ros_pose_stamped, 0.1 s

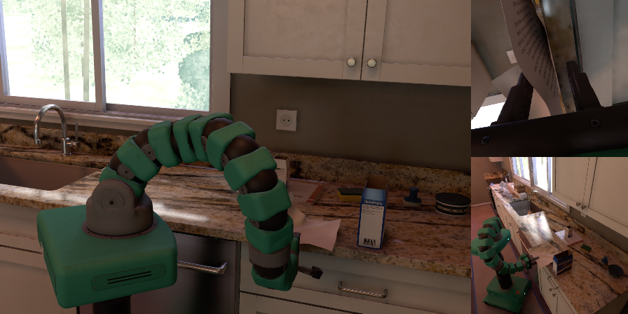R 517 -64 7, 70 71 -5, -3 -4 -100, 40. Camera -260 -1191 619, 44 86 -26, 89 -45 3
pose: {position: {x: 0.5174, y: -0.0644, z: 0.0074}, orientation: {x: -0.671, y: 0.275, z: -0.262, w: 0.637}}
gripper: {position: 0.0397}

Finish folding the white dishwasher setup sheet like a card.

pose: {position: {x: 0.5233, y: -0.0586, z: 0.0072}, orientation: {x: -0.671, y: 0.276, z: -0.263, w: 0.636}}
gripper: {position: 0.0391}
